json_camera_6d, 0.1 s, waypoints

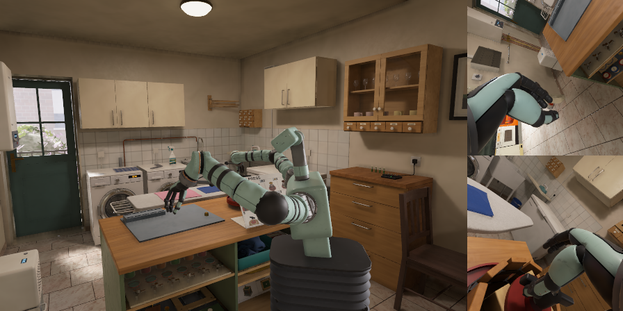R 49 134 2061, 7 92 39, 32 -39 86, 69, tips 10 -3 104, 17 79 106, 3 79 105. L -211 189 972, -24 96 -13, 72 9 -69, 15, tips 13 -26 105, 17 -54 105, 4 -53 105. Base. Camera 1474, -1 -99 -12
{"right": {"position": [0.049, 0.134, 2.061], "rotation": [-0.946, -0.064, 0.316, 0.315, -0.395, 0.863], "gripper": 0.069, "thumb": [0.010, -0.003, 0.104], "index": [0.017, 0.079, 0.106], "middle": [0.003, 0.079, 0.105]}, "left": {"position": [-0.211, 0.189, 0.972], "rotation": [0.651, 0.260, 0.713, 0.720, 0.085, -0.689], "gripper": 0.015, "thumb": [0.013, -0.026, 0.105], "index": [0.017, -0.054, 0.105], "middle": [0.004, -0.053, 0.105]}, "base": [0.000, 0.000, 0.000]}

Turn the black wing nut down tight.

{"right": {"position": [0.089, 0.130, 2.103], "rotation": [-0.948, -0.063, 0.311, 0.310, -0.391, 0.867], "gripper": 0.067, "thumb": [0.014, -0.001, 0.104], "index": [0.017, 0.079, 0.106], "middle": [0.003, 0.079, 0.105]}, "left": {"position": [-0.211, 0.188, 0.973], "rotation": [0.651, 0.258, 0.713, 0.720, 0.086, -0.689], "gripper": 0.016, "thumb": [0.013, -0.024, 0.105], "index": [0.018, -0.054, 0.106], "middle": [0.004, -0.053, 0.105]}, "base": [0.000, 0.000, 0.000]}
